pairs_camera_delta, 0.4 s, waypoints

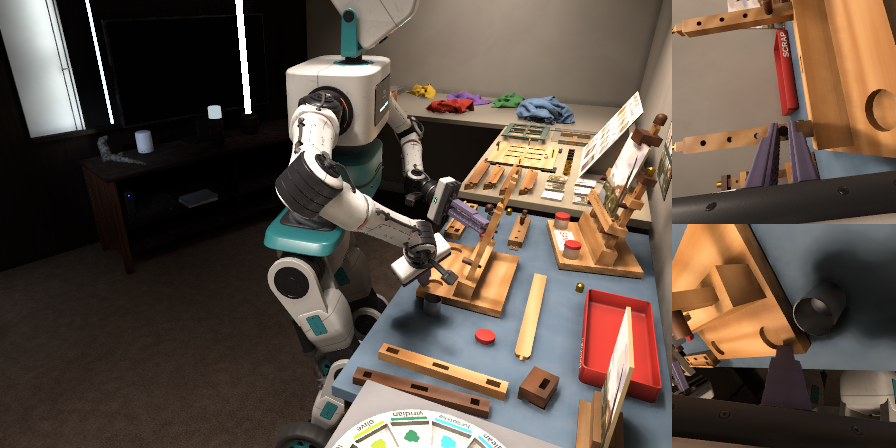R 214 138 1192, 20 42 89, -83 56 -8, 0. L 392 6 1307, 60 51 -62, -19 84 51, 13. Base. Camera 669, -1 -90 -43

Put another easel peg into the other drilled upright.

R: position x=+0 y=+8 z=+4 rotation rx=-0.5 ry=-0.2 rz=+0.3 | L: position x=+3 y=+1 z=+1 rotation rx=+0.2 ry=-0.5 rz=-0.4 grip=+15 | base forward=+0 left=+0 turn_left=+0.0
